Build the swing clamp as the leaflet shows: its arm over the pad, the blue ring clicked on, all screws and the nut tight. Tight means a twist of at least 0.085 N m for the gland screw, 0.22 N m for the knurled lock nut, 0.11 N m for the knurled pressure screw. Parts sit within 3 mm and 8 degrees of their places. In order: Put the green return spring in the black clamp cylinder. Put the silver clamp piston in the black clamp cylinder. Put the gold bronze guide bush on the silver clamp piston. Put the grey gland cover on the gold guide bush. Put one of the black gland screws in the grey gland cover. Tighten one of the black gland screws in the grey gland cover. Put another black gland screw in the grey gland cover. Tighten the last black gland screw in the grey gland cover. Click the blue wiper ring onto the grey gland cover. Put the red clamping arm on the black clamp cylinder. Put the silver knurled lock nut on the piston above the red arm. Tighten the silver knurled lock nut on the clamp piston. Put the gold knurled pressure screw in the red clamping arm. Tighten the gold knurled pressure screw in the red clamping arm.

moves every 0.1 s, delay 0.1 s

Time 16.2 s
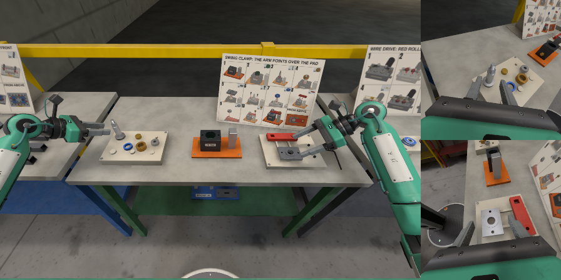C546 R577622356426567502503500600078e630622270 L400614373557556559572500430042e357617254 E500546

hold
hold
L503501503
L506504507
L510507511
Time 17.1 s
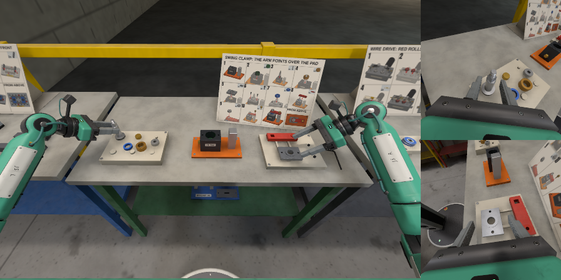C546 R577622356426567502503500600078e630622270 L406618380558556559572500430042e361620261 E500546

L506504505
L503501503
hold
L500499499
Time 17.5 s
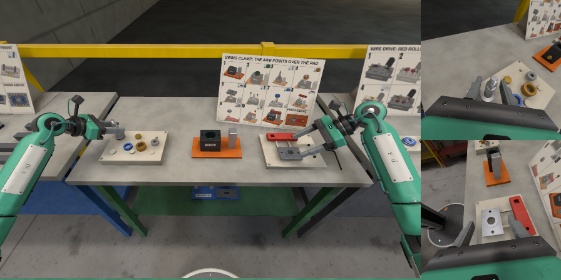C546 R577622356426567502503500600078e630622270 L409620382558556559572500430042e363620263 E500546

hold
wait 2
L500499499500500500460
L500499499500500500460
L500499499500500500469
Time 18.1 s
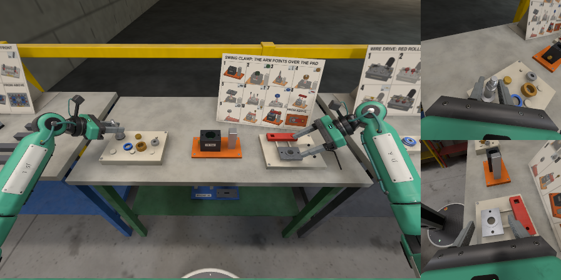C546 R577622356426567502503500600078e630622270 L409620382557556559572500430022e363620263 E500546

hold
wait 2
L500492499
L500484499
L502475499e499495509
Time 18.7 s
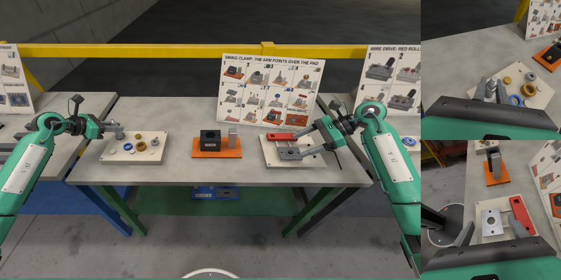C546 R577622356426567502503500600078e630622270 L409617382557556559572500430021e362619263 E500546

L507472498
L521472497
L534476496
L545477495
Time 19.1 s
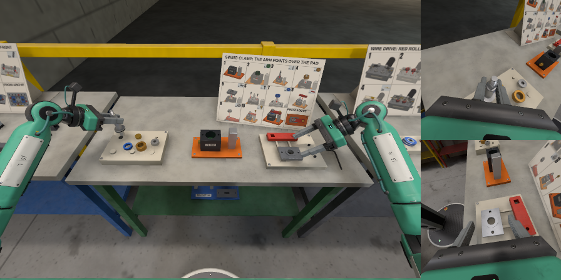C546 R577622356426567502503500600078e630622270 L417607381557557559572500430021e363617268 E500546

L550475494e515503523
L551476494
L552479494
L553483494
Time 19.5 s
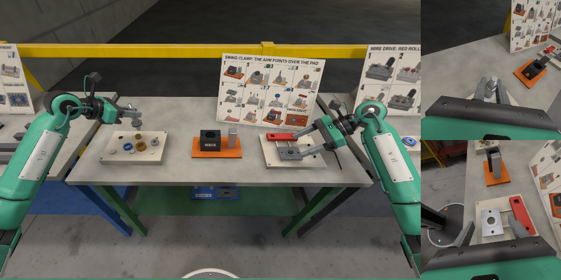C546 R577622356426567502503500600078e630622270 L438598379557557559572500431021e369618278 E500546

L554486494
L555489494e531507528
L556491494
L556493493
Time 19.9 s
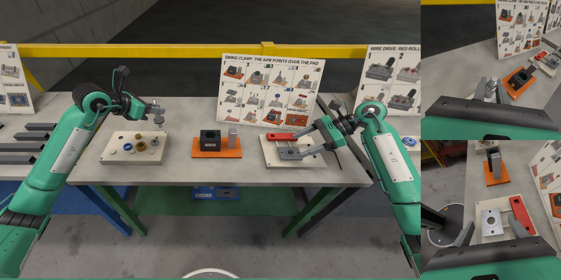C546 R577622356426567502503500600078e630622270 L461594377557556559572500430021e381621289 E500546

L555494493
L555494493
L555495494
L553495494
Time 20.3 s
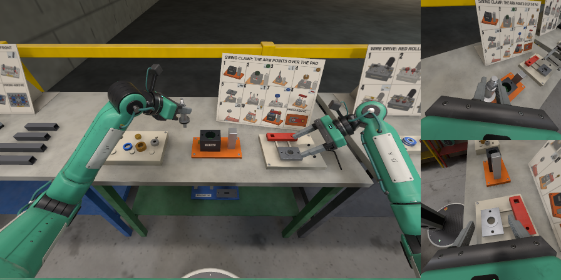C546 R577622356426567502503500600078e630622270 L485593375557556559572500430021e396622300 E500546

L547496494e539503517
L537499494e531504511
L525506496
L511518498
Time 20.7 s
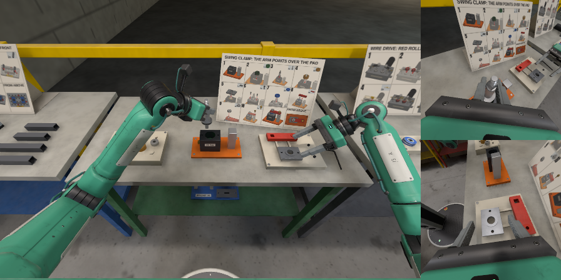C546 R577622356426567502503500600078e629622269 L501593374557556560572500431021e408623305 E500546

L504527498
L500525498
L499518498
L499509498
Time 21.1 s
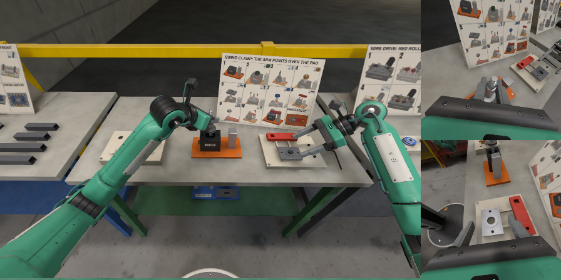C546 R577622356426567502503500600078e630622269 L502603374557556559572500430021e408627301 E500546

hold
hold
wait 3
L498498499
hold
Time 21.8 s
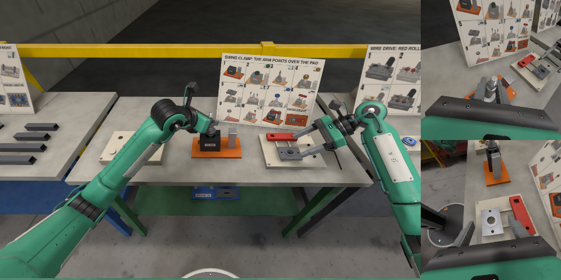C546 R577622356426567502503500600078e630622269 L502605374557556559572500430021e408628299 E500546

hold
L498498498
hold
L499499499
L499503499
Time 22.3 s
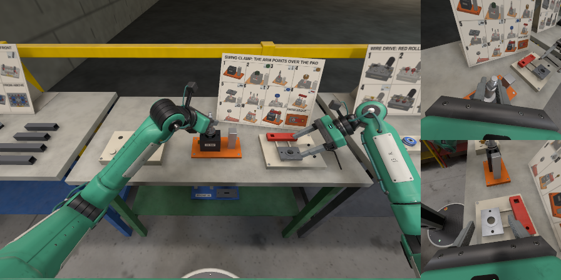C546 R577622356426567502503500600078e630622270 L502605374557556559572500430021e407628299 E500546

L498507498
L498510498
L498510498
L499513499
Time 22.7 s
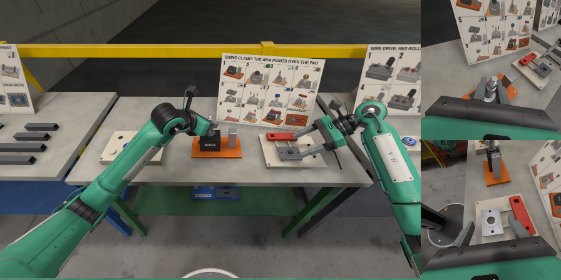C546 R577622356426567502503500600078e630622270 L502609373558556559572500430021e407630297 E500546

L499517499
L498516498
L498511498
L499506498
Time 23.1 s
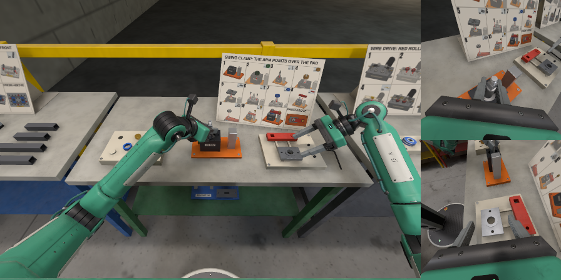C546 R577622356426567502503500600078e630622269 L502616373558556560572500430021e406633293 E500546

hold
hold
L499500499500500500523
hold
hold
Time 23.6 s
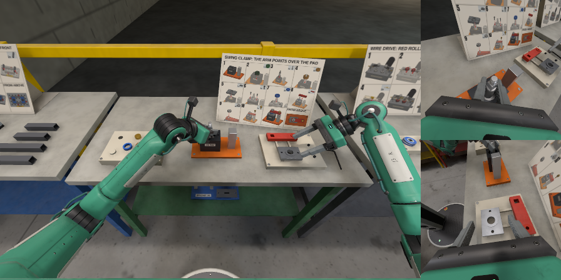C546 R577622356426567502503500600078e630622270 L502616373557556560572500430021e406633293 E500546

L499499499
hold
hold
L495495495500500500514
L491491491
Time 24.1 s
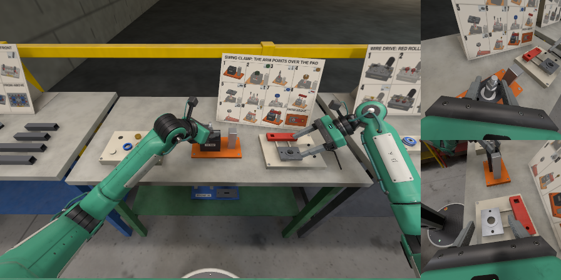C546 R577622356426567502503500600078e629622270 L501616373557556560572500430058e405633293 E500546

L483485487
L477480486500499500500
L470482489500498500500
L466488493499497500500
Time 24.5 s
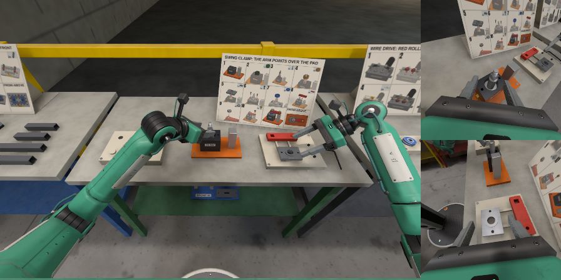C546 R577622356426567502503500600078e630622270 L494610368557556560573500431058e400631292 E500546

L458497495499496501500
L450503495499495501500
L446507493500495500500
L446509493500495500500
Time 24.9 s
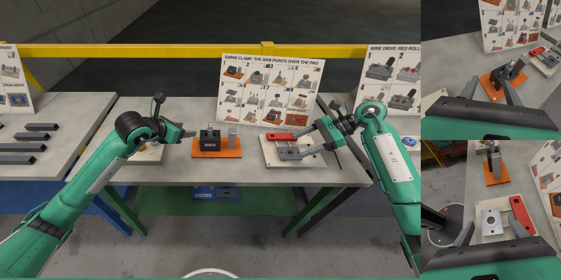C546 R577622356426567502503500600078e630622270 L476609366552558563577500436058e388629286 E500546

L446511494499495501500
L447511494499495501500e467492465
L446511494499495500500
L447510494500495500500
